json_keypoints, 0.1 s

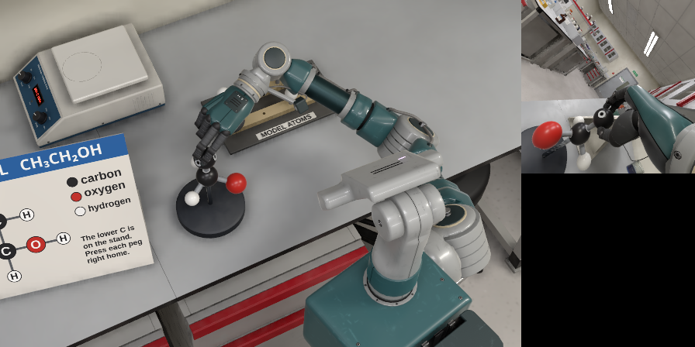R 547 -2 203, 7 63 -78, -40 73 55, 36, tips 16 22 124, 23 73 125, 6 72 125, -11 43 56, -22 42 51. Camera -275 477 1528, 45 -33 -83, -61 -79 -1
{"arm": {"points": [537.8, -77.0, 296.0, 557.8, -22.1, 187.6, 535.4, 18.5, 218.2], "thumb": [15.6, 22.3, 124.0], "index": [23.5, 73.4, 125.3], "middle": [6.1, 72.3, 125.2], "ring": [-10.5, 42.9, 56.2], "little": [-21.9, 41.7, 50.9]}}

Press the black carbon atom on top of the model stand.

{"arm": {"points": [537.6, -76.3, 300.0, 555.2, -15.9, 195.8, 538.8, 13.9, 218.3], "thumb": [18.3, 53.1, 113.7], "index": [21.3, 54.9, 120.4], "middle": [5.7, 56.1, 119.4], "ring": [-10.8, 43.1, 55.9], "little": [-21.2, 41.9, 51.6]}}
